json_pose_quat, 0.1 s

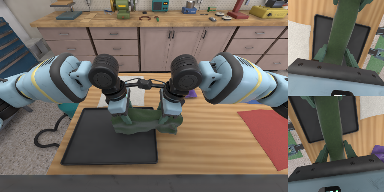R 402 -66 981, 1 18 -98, 100 -1 1, 48. L 406 58 978, -1 -21 -98, -100 2 1, 55. Base. Head 0 49. Camera 169 -1 1358, 66 0 -75, 0 -100 0
{"right": {"position": [0.402, -0.066, 0.981], "rotation": [0.061, -0.708, -0.700, -0.070], "gripper": 0.048}, "left": {"position": [0.406, 0.058, 0.978], "rotation": [0.077, 0.697, -0.710, 0.071], "gripper": 0.055}, "base": [0.000, 0.000, 0.000], "head": [-0.001, 0.849]}

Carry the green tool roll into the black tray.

{"right": {"position": [0.400, -0.065, 0.981], "rotation": [0.063, -0.705, -0.703, -0.070], "gripper": 0.043}, "left": {"position": [0.407, 0.058, 0.979], "rotation": [0.076, 0.700, -0.706, 0.073], "gripper": 0.050}, "base": [0.001, 0.009, -0.002]}
